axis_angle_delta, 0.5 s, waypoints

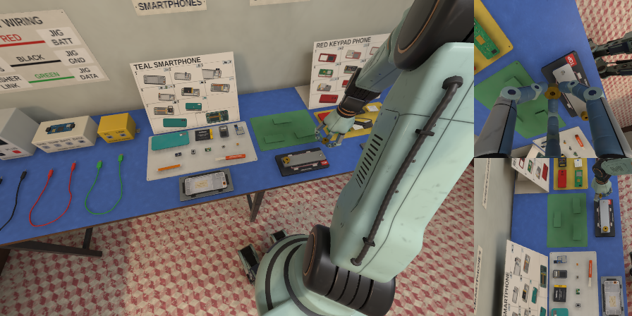R 304 -314 926, 1 -1 -100, -35 94 -1, 21, tips 0 -18 146, 16 9 146, -17 10 146. Camera 37 183 1490, 49 -21 -85, -39 -92 0

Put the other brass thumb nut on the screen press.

position: -2.2 1.0 0.0; rotation: 0.04 0.08 1.00 5.5; gripper: 0.6; thumb: 0.0 1.0 -0.5; index: -1.3 -0.9 -0.7; middle: 1.4 -0.8 -0.7
